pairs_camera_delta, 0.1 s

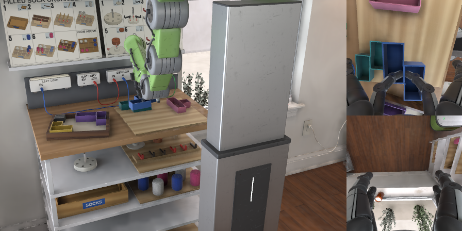R 536 -296 2058, -1 92 40, -91 15 -38, 126, tips 18 -74 147, 18 74 147, -18 74 147, -18 -74 147. L -126 -82 1818, 15 87 47, 47 36 -81, 126, tips 18 98 131, 18 -104 128, -18 -7 146, -18 7 146. Base. Camera 1591, 1 -92 -40

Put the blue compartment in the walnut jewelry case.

R: position x=+0 y=+0 z=+0 | L: position x=-10 y=+3 z=-9 rotation rx=-0.1 ry=+5.8 rz=+2.5 thumb thumb_x=+0 thumb_y=+0 thumb_z=+0 index index_x=+0 index_y=+0 index_z=+0 middle middle_x=+0 middle_y=+18 middle_z=-9 ring ring_x=+0 ring_y=-18 ring_z=-9 | base forward=+0 left=+0 turn_left=+0.0
